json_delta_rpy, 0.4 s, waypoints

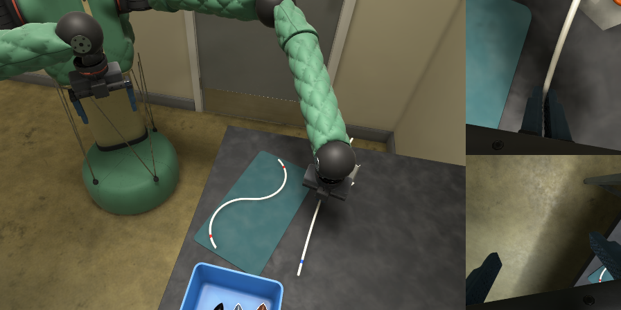R 641 29 255, 0 0 -100, 0 100 0, 110. L 968 496 42, -14 16 -98, 76 65 0, 5. Camera 1338 70 799, -61 26 -75, 40 92 0

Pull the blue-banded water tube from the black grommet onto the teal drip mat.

{"right": {"position": {"x": -0.2, "y": 0.2, "z": 0.1}, "rotation": {"roll": 0.1, "pitch": -0.1, "yaw": 0.0}}, "left": {"position": {"x": 33.5, "y": -58.6, "z": 84.5}, "rotation": {"roll": -20.1, "pitch": -16.4, "yaw": -0.4}, "grip": 0.00}}
